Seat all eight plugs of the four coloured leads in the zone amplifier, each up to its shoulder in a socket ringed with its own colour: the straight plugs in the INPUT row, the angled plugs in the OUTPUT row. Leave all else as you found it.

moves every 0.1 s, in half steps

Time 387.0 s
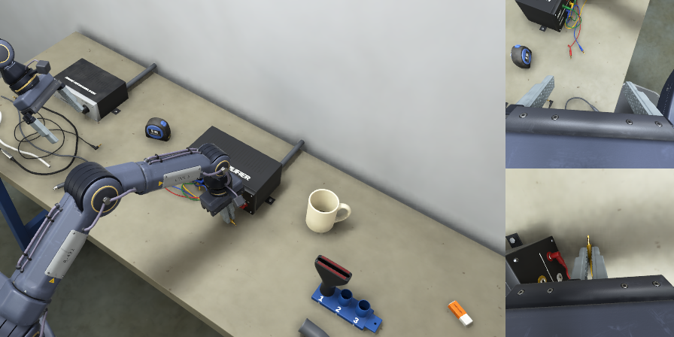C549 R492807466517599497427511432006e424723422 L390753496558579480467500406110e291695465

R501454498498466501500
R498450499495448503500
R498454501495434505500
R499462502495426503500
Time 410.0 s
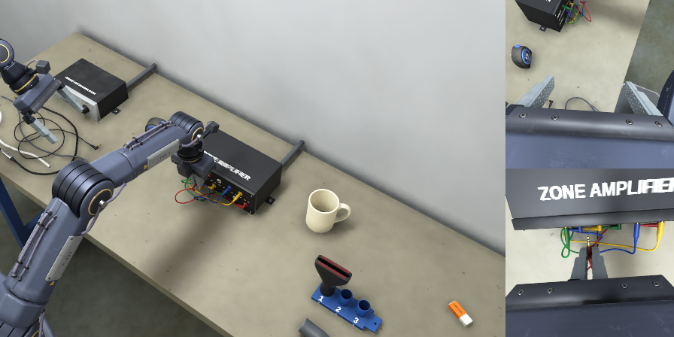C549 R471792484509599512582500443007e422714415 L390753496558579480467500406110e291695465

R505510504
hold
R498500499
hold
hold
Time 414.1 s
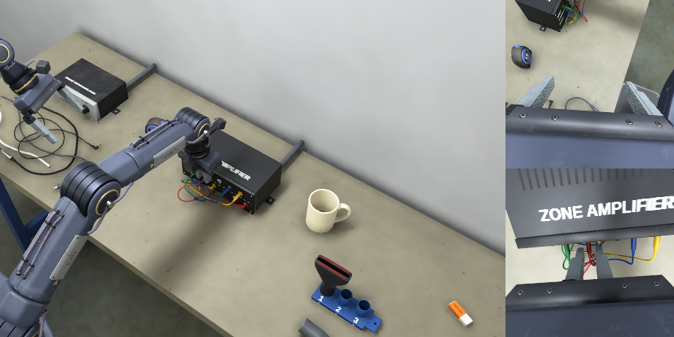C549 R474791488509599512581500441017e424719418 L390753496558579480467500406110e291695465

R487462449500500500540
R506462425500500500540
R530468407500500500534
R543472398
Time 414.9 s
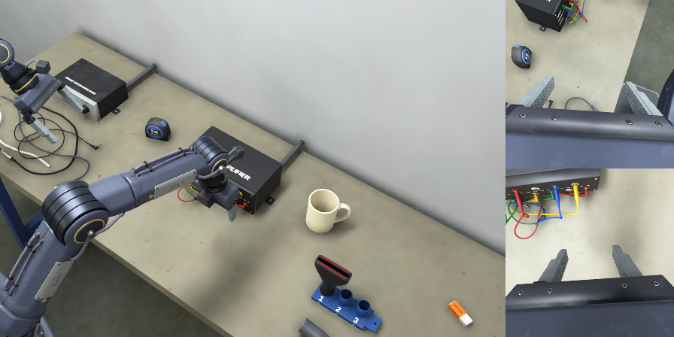C549 R488778449509599513581500441070e425702392 L390753496558579480467500406110e291695465

R544474402
R535478420
R527484441
R512492470
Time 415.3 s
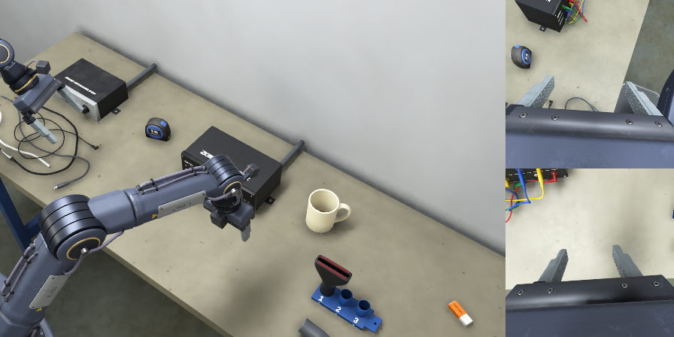C549 R495774434509599513581500441070e426700383 L390753496558579480467500406110e291695465

hold
hold
hold
hold
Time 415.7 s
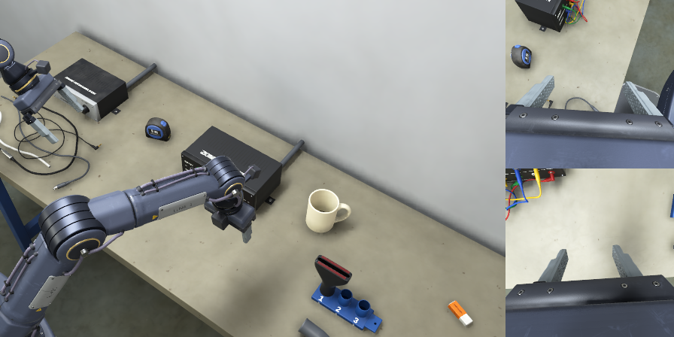C549 R495774433509599512581500441070e426700383 L390753496558579480467500406110e291695465

hold
hold
hold
hold
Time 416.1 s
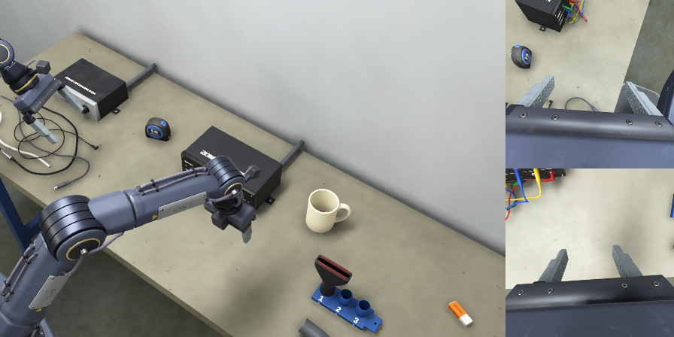C549 R495774433509599512581500441070e426700383 L390753496558579480467500406110e291695465

done
